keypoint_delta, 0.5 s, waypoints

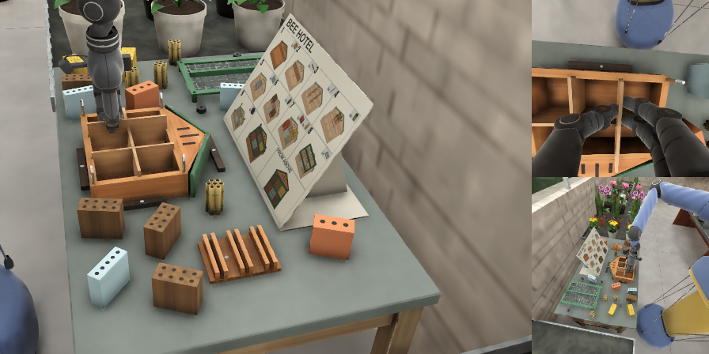R -281 663 1056, -2 100 7, -31 -8 95, 0, tips 0 -12 176, 15 10 178, -15 10 178. Base. Camera 754, 4 60 80, 100 -7 0

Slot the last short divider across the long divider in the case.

R500514500t500524488i500482491m500480490 B500501500
